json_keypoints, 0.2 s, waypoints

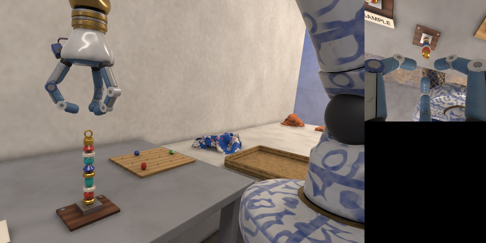R 371 389 208, 0 2 -100, -3 -100 -2, 34, tips 0 -25 132, 22 12 132, -21 13 133. Base. Camera -72 486 272, 80 -58 -16, -57 -82 7
{"arm": {"points": [370.5, 387.1, 327.9, 371.5, 416.0, 208.4, 369.6, 362.5, 207.5], "thumb": [0.0, -24.6, 132.4], "index": [21.6, 12.4, 132.3], "middle": [-21.5, 12.7, 132.8]}, "base": [0.0, 0.0, 0.000]}

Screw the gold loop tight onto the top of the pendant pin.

{"arm": {"points": [371.2, 386.8, 363.6, 371.8, 415.3, 244.0, 369.9, 361.5, 243.3], "thumb": [0.0, -25.0, 131.8], "index": [22.0, 12.0, 132.2], "middle": [-21.5, 13.1, 132.9]}, "base": [0.1, -0.1, 0.000]}
